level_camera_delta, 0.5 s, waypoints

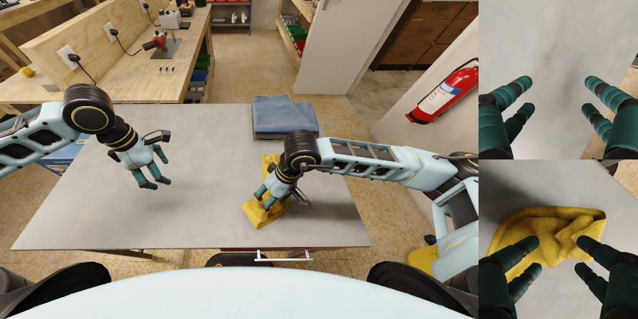R 99 476 185, -12 99 -8, -84 -15 -52, 41, tips 19 -29 131, 19 28 131, -19 28 131, -19 -28 131. L -229 396 231, 14 99 0, 34 -5 -94, 58, tips 19 37 131, 19 -37 131, -19 -37 131, -19 38 131. Base. Head 0 55. Camera 662, 0 82 57, 100 0 0

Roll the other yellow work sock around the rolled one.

R498492499502500496501t500500500i500500500m500500500r500500500 L500500500500500500499t500501499i500499500m500499499r500500500 B500500500
